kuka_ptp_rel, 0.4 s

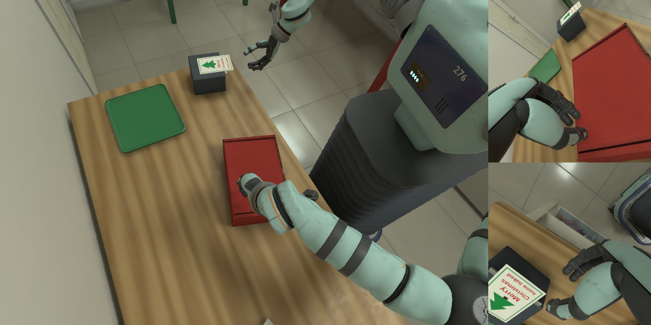R joints 6 106 -42 133 -163 34 78, 372 -406 103, 95 -1 -31, -31 12 -94, 36, tips 13 15 105, 18 64 105, 3 64 105. L joints 70 50 -65 91 110 -61 -7, 513 82 137, 0 0 -100, -30 95 0, 12, tips 13 -27 105, 18 -52 105, 3 -52 105. Torso joints 300. Base. Camera 628 312 759, -17 -45 -87, -96 28 5

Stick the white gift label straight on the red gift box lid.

R: PTP_REL {A1 -22.96, A2 -10.86, A3 23.95, A4 -7.21, A5 0.98, A6 0.08, A7 -19.33}
R: GRIP(36.2)
L: PTP_REL {A1 0.07, A2 -0.02, A3 0.06, A4 -0.16, A5 0.19, A6 -0.12, A7 -0.11}
L: GRIP(12.4)
